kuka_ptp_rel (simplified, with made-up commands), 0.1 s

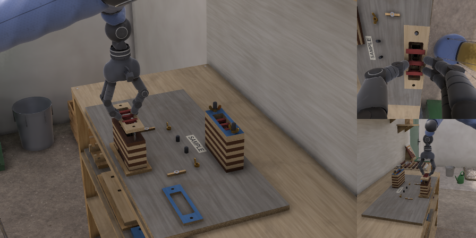R joints 119 33 -119 126 -66 12 1, 608 -124 193, 1 0 -100, -100 1 -1, 34, tips 0 -30 176, 15 26 178, -15 26 178. Torso joints 737. Base. Camera 200 -1721 1025, 30 83 -47, 93 -36 -3

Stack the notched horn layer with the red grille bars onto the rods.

PTP_REL {A1 -0.36, A2 0.26, A3 -0.09, A4 -0.28, A5 0.23, A6 0.09, A7 -0.47}
GRIP(18.9)
